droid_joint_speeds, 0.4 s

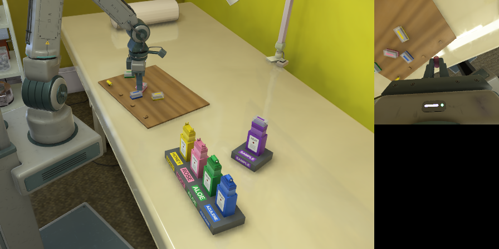R joints -33 13 -43 130 14 41 23, 413 -37 144, 0 1 -100, -68 -73 -1, 12. Torso joints 514. Base. Camera -377 -1025 886, 59 55 -59, 70 -71 4

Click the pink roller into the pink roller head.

[0.24, -0.07, -0.43, -0.10, -0.05, 0.20, 0.08, 0.93, 0.001, 0.000, 0.000, 0.000]
